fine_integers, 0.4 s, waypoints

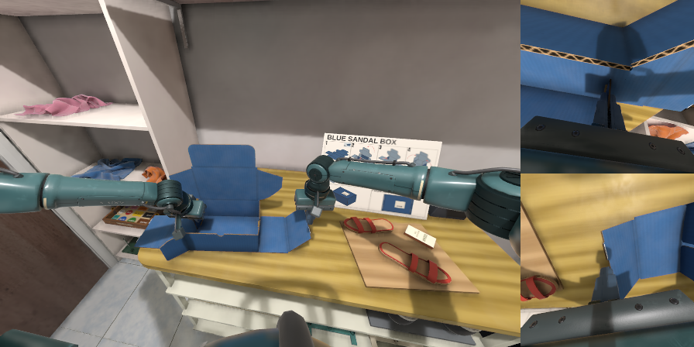R 521 -91 76, 1 -1 -100, -12 99 -1, 0. L 491 304 48, 39 4 -92, -9 100 1, 2. Base. Head 9 35. Camera 114 13 540, 81 13 -58, 15 -99 0
52139,-9130,7554,-1948,31223,-221,0,49100,30387,4804,-1156,27322,325,228,0,0,0,1536,6152

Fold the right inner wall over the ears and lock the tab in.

51465,-4079,9483,-2054,31278,756,1500,48920,30140,4118,-946,27565,245,0,-2,21,9,1536,6152
